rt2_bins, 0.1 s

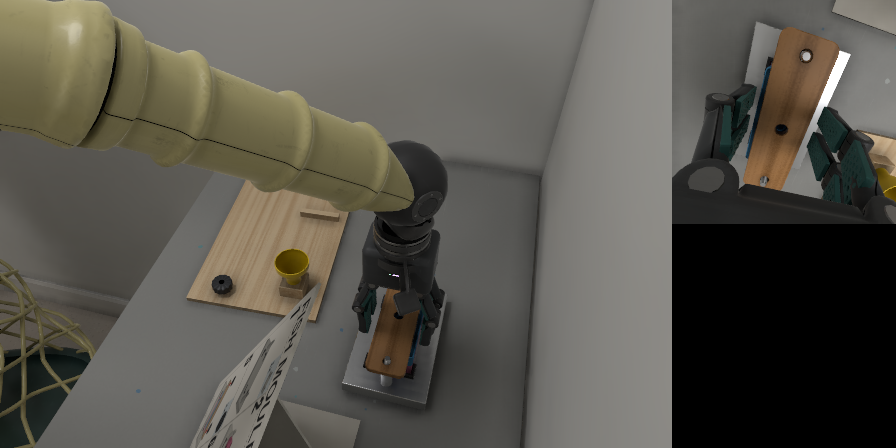R 868 -236 77, 2 0 -100, -94 35 -2, 66. Camera 772 -684 711, 3 70 -71, 100 -7 -2

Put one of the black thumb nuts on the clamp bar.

0 127 128 135 128 128 131 147
